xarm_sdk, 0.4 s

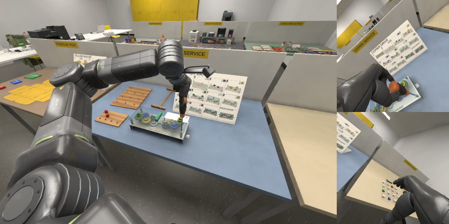R 406 -414 221, 42 2 -91, 91 4 42, 96, tips 15 -12 123, 21 106 124, 4 106 125, -13 107 122, -28 104 102. L 463 265 289, 0 0 -100, -97 -26 0, 12, tips 15 -26 124, 16 -61 125, 7 -45 62, -11 -43 56, -22 -42 51. Base. Head 37 38. Camera 82 49 589, 60 48 -64, 60 -80 -3
right.set_servo_cartesian([406.5, -414.0, 220.9, 155.2, -0.1, 92.8])
right.set_gripper_position(850)
right.move_thumb(15.0, -12.1, 123.1)
right.move_index(21.1, 105.7, 124.2)
right.move_middle(4.0, 106.3, 125.3)
right.move_ring(-12.5, 106.7, 121.6)
right.move_little(-28.2, 104.4, 102.2)
left.set_servo_cartesian([462.6, 265.1, 289.5, 179.9, 0.2, -75.0])
left.set_gripper_position(106)
left.move_thumb(15.4, -26.0, 123.8)
left.move_index(16.1, -60.9, 125.1)
left.move_middle(6.8, -44.9, 62.3)
left.move_ring(-10.6, -43.0, 55.7)
left.move_little(-22.4, -42.2, 50.8)
base.move(0.0, 0.0, 0.0)
head.move(36.9, 37.9)

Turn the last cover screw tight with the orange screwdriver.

right.set_servo_cartesian([404.8, -411.3, 222.8, 155.1, 0.0, 92.8])
right.move_thumb(14.9, -12.0, 123.1)
right.move_ring(-12.6, 106.7, 121.6)
left.set_servo_cartesian([462.9, 264.0, 288.4, 180.0, -0.2, -125.0])
left.set_gripper_position(0)
left.move_thumb(17.0, -36.3, 122.1)
left.move_index(16.6, -52.3, 122.8)
left.move_middle(6.8, -45.0, 62.3)
left.move_ring(-10.8, -43.1, 55.4)
left.move_little(-22.0, -42.2, 50.9)
